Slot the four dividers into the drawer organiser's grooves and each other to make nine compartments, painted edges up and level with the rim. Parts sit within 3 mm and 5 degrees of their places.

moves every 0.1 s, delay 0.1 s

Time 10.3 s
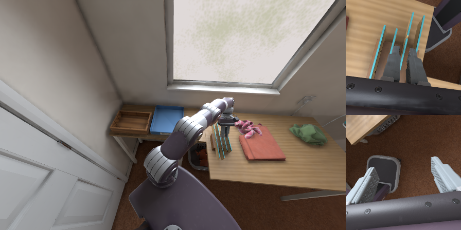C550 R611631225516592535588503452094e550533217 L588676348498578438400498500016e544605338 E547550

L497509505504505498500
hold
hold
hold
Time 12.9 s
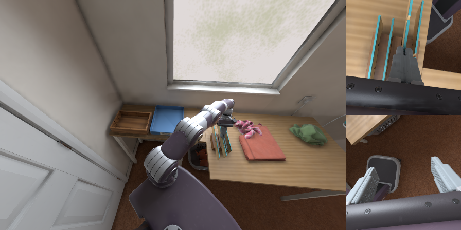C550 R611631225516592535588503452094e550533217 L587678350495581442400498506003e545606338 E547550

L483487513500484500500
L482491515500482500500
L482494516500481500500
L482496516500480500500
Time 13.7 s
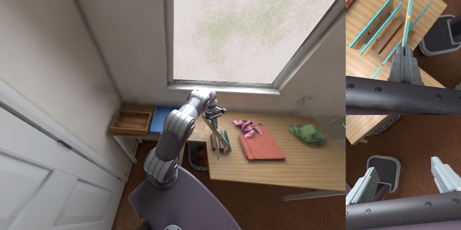C550 R611631225516592535588503452094e550533216 L574670362525581447410499456003e528588342 E547550

L481499516500481500500
L481499516501481500500
L481498515501481500500
L480498515500481500500
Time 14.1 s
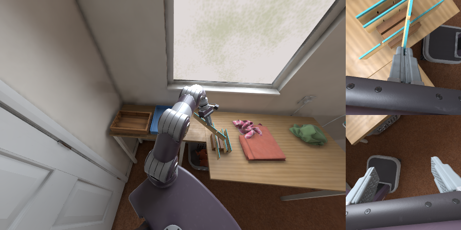C550 R611631225516592535588503452094e550533216 L565670369541581458429499429003e517582342 E547550

L479498515500481500500
L479499515501481500500
L479499515501480500500
L479499514500480500500
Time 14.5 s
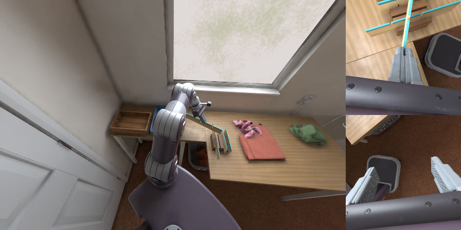C550 R611631225516592535588503452094e550533216 L557670375550581470449500414003e511579342 E547550

L478499514500481500500
L478499514500481500500
L478499515501481500500
L477499514501481501500
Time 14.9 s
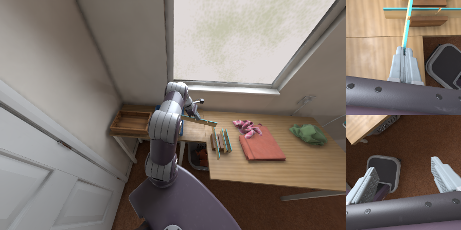C550 R611630225516592535588503452094e550533216 L547670382557581488480500402003e503575340 E547550

L477499513500480501500
L477500513500480500500
L476500514501481500500
L475501513501481500500
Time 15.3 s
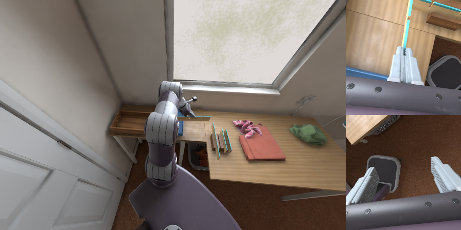C550 R611630226516592535588503452094e550533217 L537670389558581505509500400003e497573338 E547550

L475501513500480500500
L475500512500481500500
L475500512500481500500
L475500511501480500500
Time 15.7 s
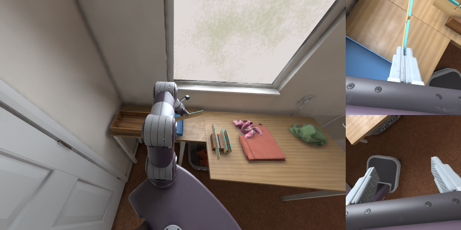C550 R611630225516592535588503452094e550533217 L528671394555581519533500406003e494572336 E547550

L474501511501480501500
L473500511500481501500
L473500510500481500500
L473500510500480500500
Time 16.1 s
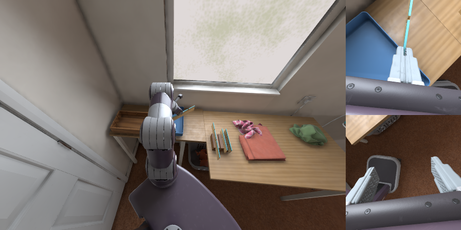C550 R611630226516592535588503452094e550533217 L515672399546581536562500421003e490571333 E547550

L473500509500480500500
L473500509501481500500
L472501509501481500500
L471500508500480501500
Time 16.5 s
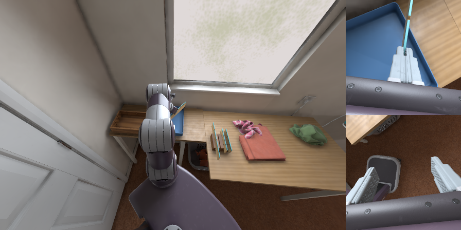C550 R611630225516592535588503452094e550533217 L505672403536581547580500439003e488572332 E547550

L471499508500480501500
L472500507500481500500
L472500506501481500500
L471500506501480500500
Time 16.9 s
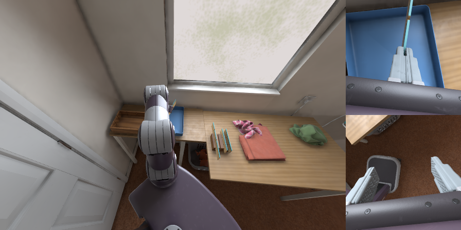C550 R611630226516592535588503452094e550533217 L491673407519581556595500468003e486573330 E547550

L471500506500480500500
L471500505500481500500
L470500505500481501500
L470500505501480501500
